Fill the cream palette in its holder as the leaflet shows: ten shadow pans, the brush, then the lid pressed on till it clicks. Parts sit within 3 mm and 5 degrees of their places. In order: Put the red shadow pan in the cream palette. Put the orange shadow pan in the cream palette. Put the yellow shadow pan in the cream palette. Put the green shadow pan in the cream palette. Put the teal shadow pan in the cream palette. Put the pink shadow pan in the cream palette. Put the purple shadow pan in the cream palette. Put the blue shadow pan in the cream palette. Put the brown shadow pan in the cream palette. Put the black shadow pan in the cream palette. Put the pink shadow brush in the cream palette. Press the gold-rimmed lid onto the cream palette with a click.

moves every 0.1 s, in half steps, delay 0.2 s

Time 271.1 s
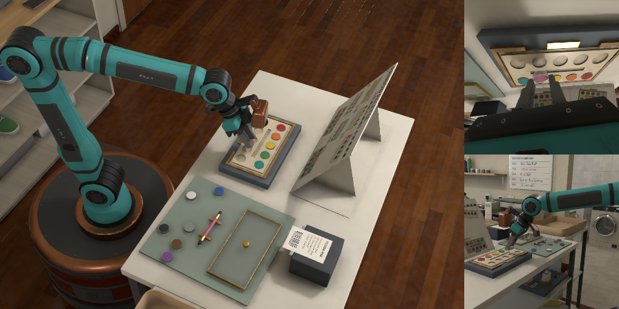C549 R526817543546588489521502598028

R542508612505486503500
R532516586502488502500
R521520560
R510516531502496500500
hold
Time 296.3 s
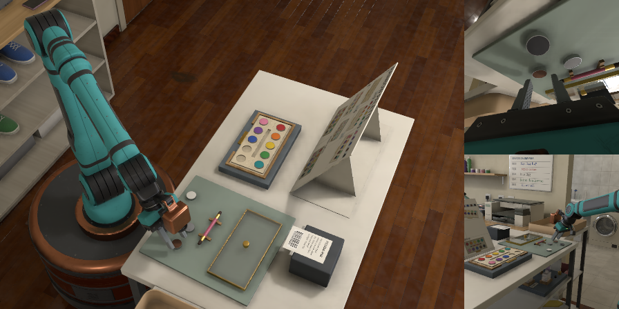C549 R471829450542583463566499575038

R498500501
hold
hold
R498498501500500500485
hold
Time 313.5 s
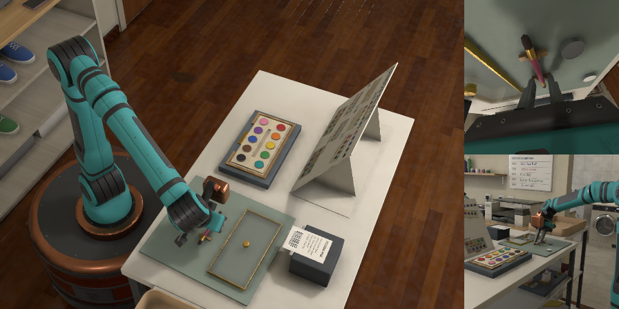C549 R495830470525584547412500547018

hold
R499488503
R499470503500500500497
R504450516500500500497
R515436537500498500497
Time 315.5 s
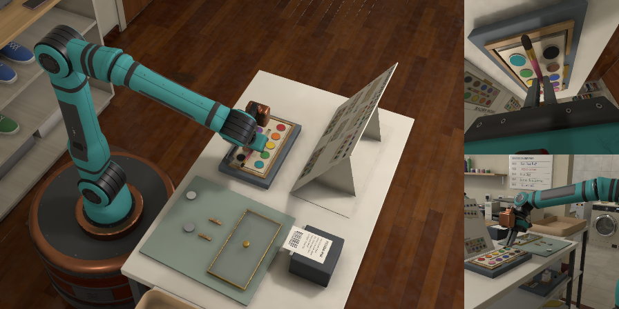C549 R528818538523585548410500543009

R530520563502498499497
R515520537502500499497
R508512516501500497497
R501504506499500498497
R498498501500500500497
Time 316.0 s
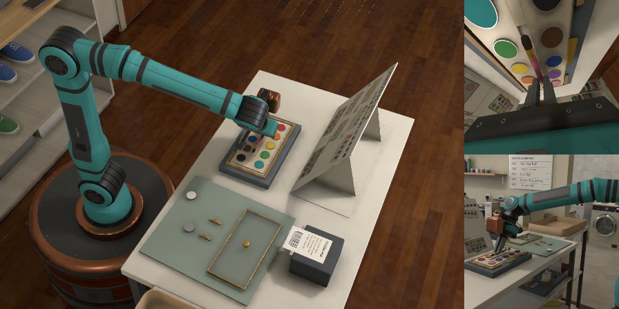C549 R533822549523585548410500543009

R497498499500500500497
R497498499500500500497
R497498499500500500497
R498496501500500500497
R497496499500500500497
R496496500500500500497
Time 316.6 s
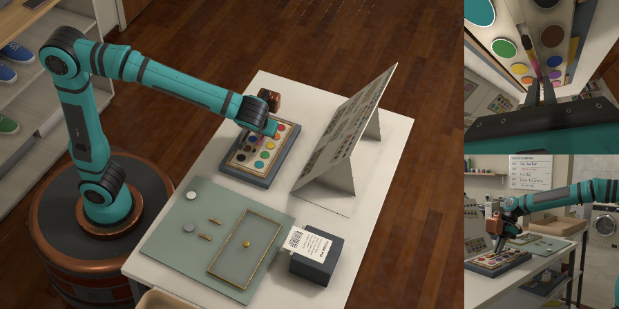C549 R534822549523585548410500543009

R495498498500500500497
R496498500500500500497
R497498499500500500497
R498498501499500498497
R498498501499500498497
R500502500500500500497
R501508497500502500497
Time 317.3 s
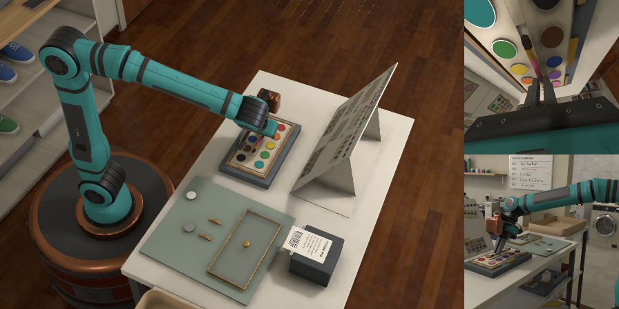C549 R533822549523585548410500543009

R501512497500502500497
R499510498500500500497
R497508499
R498506501500500500497
R496504502500500500497
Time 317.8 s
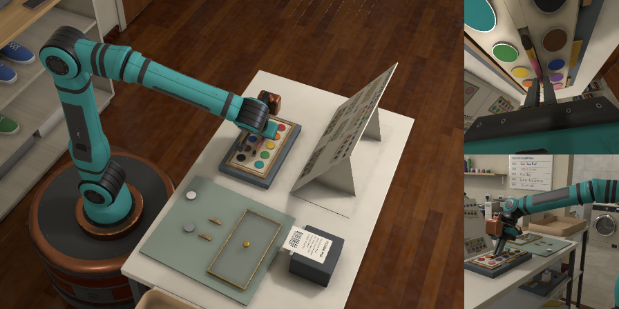C549 R534824549523585548410500543009

hold
R497498499500500500497
hold
R497496499500500500497
R498498501499500498519
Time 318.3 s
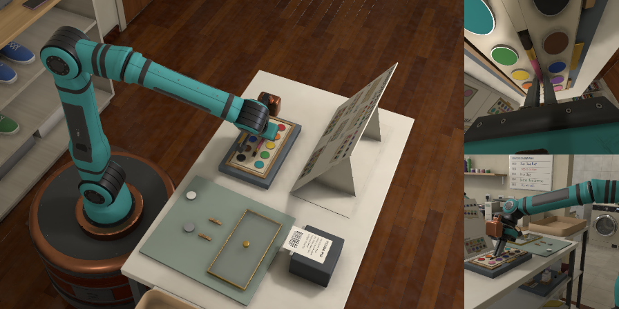C549 R534825549523585548410500543009

hold
hold
hold
R496494500
R496478497502502499500
R494460487502506499500
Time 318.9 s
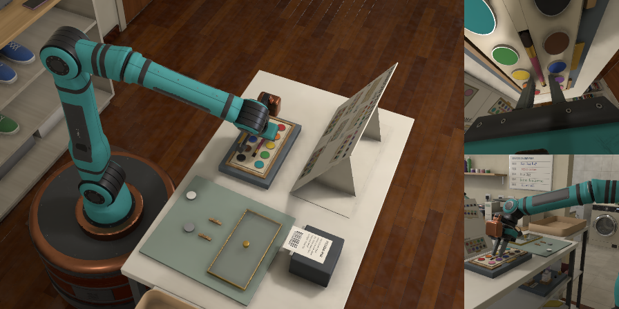C549 R534825549523585548410500543028

R491456458500518500500
R486464427500532500500
R485478402500544500500
R483488394500548500500
R482494393499548498500
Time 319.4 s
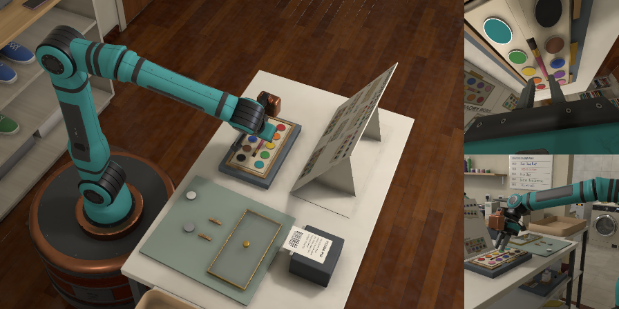C549 R532818536532584543420500560028

R482498391499548498500
R481498392499550499500
R482498390499550499500
R481498390498550499500
R481498390498548499500
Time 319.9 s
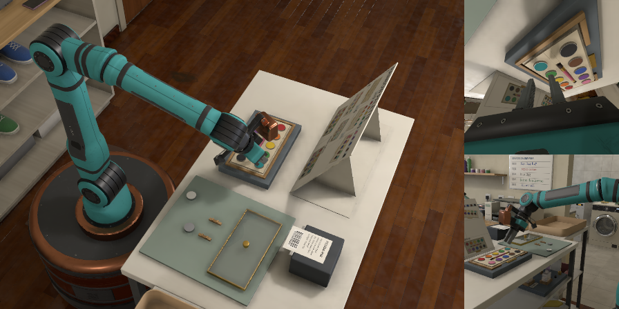C549 R529818515545584531444500583028

R481498390498548499500
R482498391498548499500
R481498391500550500500
R480500391500550500500
R479500390498550500500
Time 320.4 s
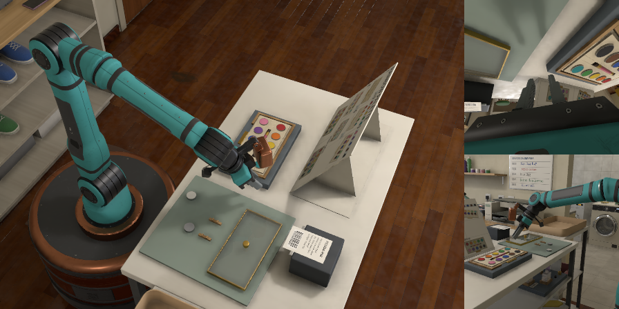C549 R525817488553584511481499598028

R479498389498550500500
R479496390498550500500
R481498390498548500500
R481502391498548498500
R482506396498546498500
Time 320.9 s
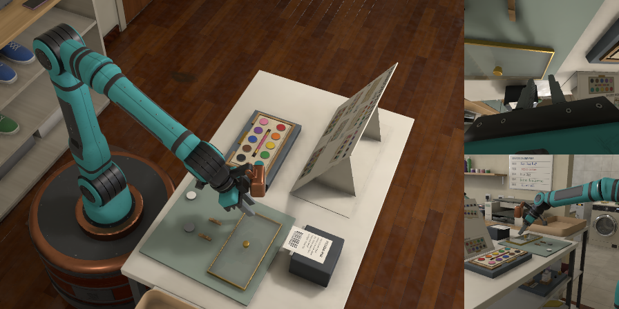C549 R521817466554584493514499599028

R482512414498540498500
R486516437498530501500
R492514465
hold
hold
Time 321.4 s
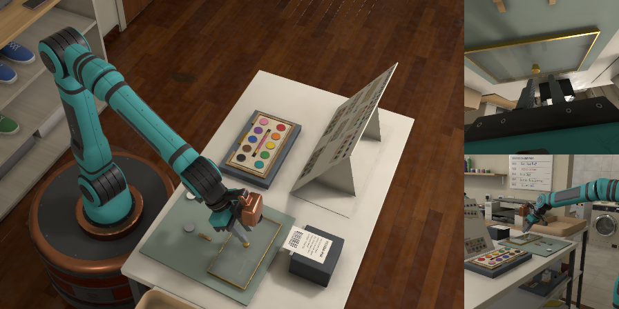C549 R518820449551584479539500592028

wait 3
R499498503
hold
hold
R501496502
hold
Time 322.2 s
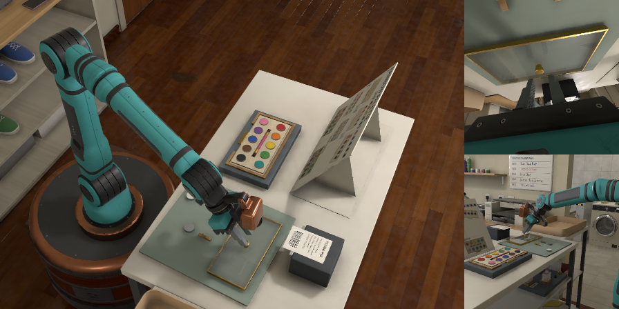C549 R518821449550584478540500592028

hold
R498498501
R499504498
R501514497
R503526497
R501530497
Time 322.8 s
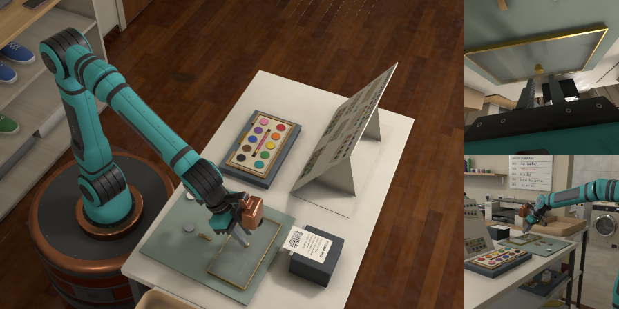C549 R518822448550584478540500592028

R500528500
R498522501
R498514501
R498508501
hold
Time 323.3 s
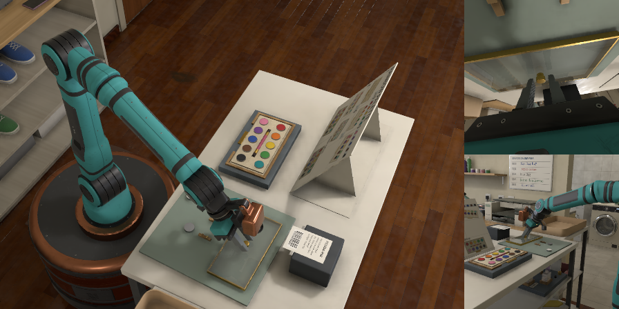C549 R519828448551583478540500592028

hold
hold
R498496501500502500472
hold
hold
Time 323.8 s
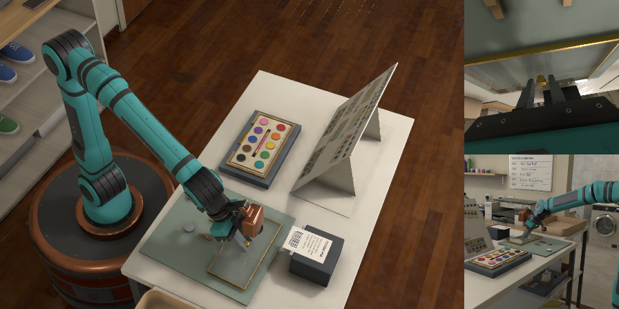C549 R519828448550584478540500592017

hold
R499494503
R499478503
R499458507
R503440531500498500500
R506434563
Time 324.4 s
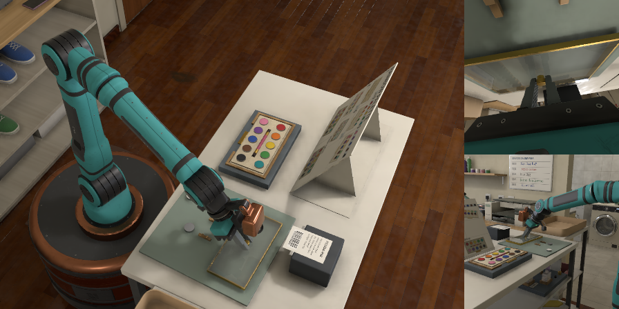C549 R519826448550584478540500591017

R510448598
R515468620499498498500
R517486634
R518496638502496499500
R518496638
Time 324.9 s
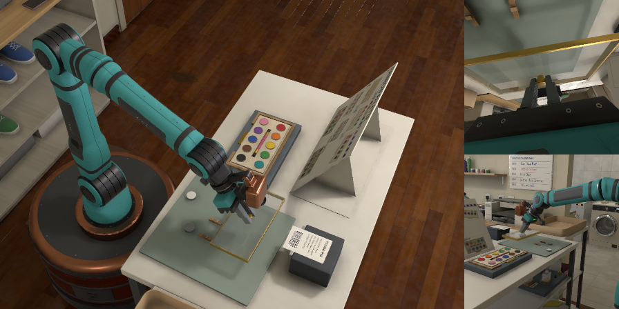C549 R522816471551583478539501592017

R517498636
R517498638502498499500
R517498638
R516498638502496499500
R518498638
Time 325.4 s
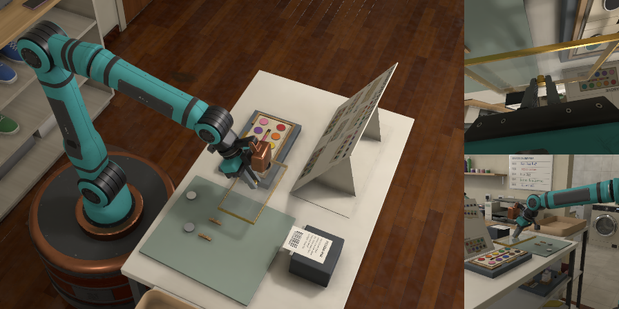C549 R526816501551583479538500592017

R518498638502496499500
R518498637
R516498631500496500500
R514502623
R510506597
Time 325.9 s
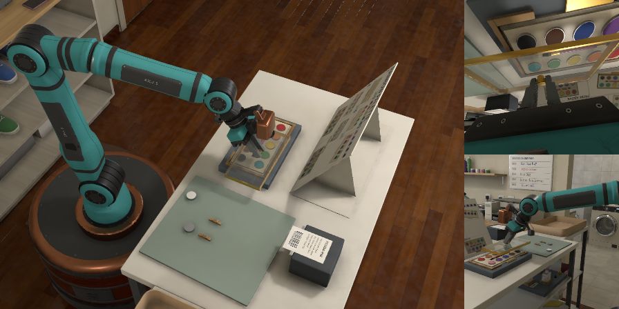C549 R530816530551583480536501593017

R508510570502498499500
R504508537
R502504516
hold
hold
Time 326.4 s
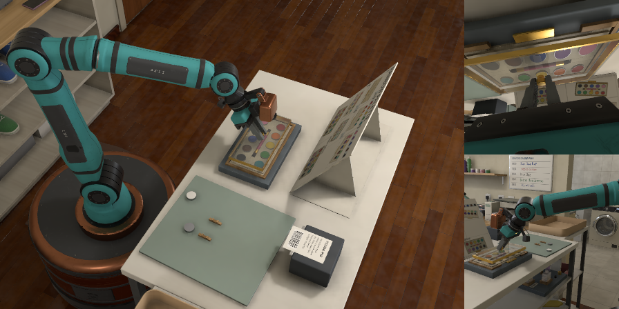C549 R532818542552583480535500594017

hold
R500504500
R500510500
R500514500
R498512501
R498510501
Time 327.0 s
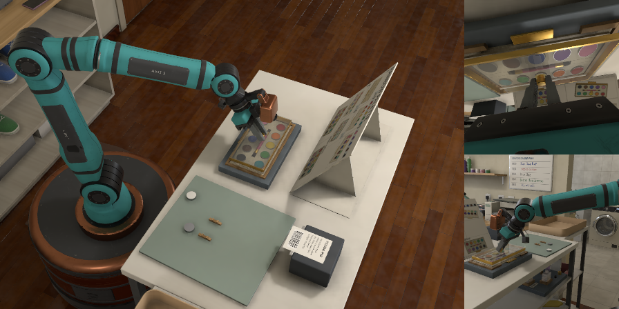C549 R532820542552583481535500594017

R498508501
R498506501
R498508501
hold
hold
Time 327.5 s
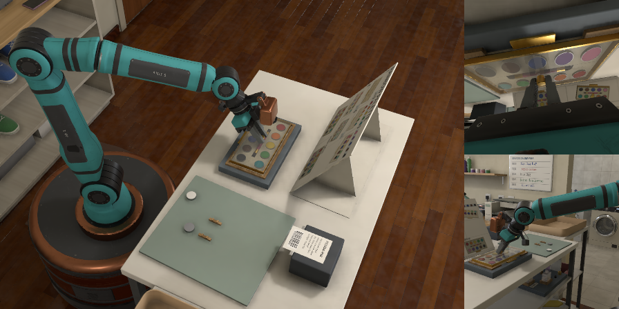C549 R532822542552583481535500594017

R498508501
R498514501
R498522501
R498528501
hold
hold
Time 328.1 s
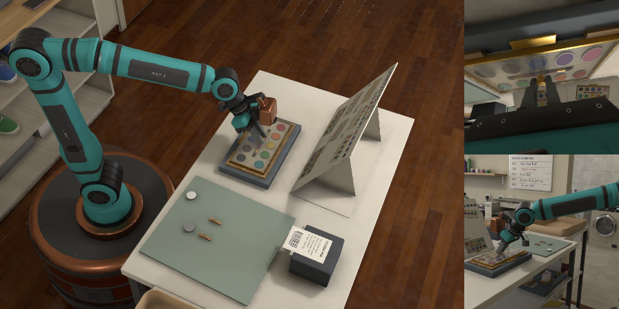C549 R532822542553582480535500594017

R498518501
R498508501
R498498501
R498490501
R496486501
hold
